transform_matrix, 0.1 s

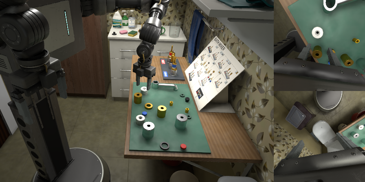R 351 -260 1210, 0 0 -100, 0 100 0, 110. L 396 289 971, 0 1 -100, 98 -18 0, 56. Base. Camera 740 -531 1561, -34 74 -58, 90 44 4
right matrix: -1.000 0.001 -0.001 0.351 0.001 1.000 0.000 -0.260 0.001 0.000 -1.000 1.210; gripper: 0.110
left matrix: 0.175 0.985 0.002 0.396 0.984 -0.175 0.005 0.289 0.005 0.001 -1.000 0.971; gripper: 0.056
base: 0.000 0.000 0.000

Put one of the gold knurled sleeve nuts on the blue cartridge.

right matrix: -1.000 0.001 -0.001 0.350 0.001 1.000 0.000 -0.260 0.001 0.000 -1.000 1.210
left matrix: 0.080 0.997 0.001 0.390 0.997 -0.080 0.005 0.257 0.005 0.001 -1.000 0.965
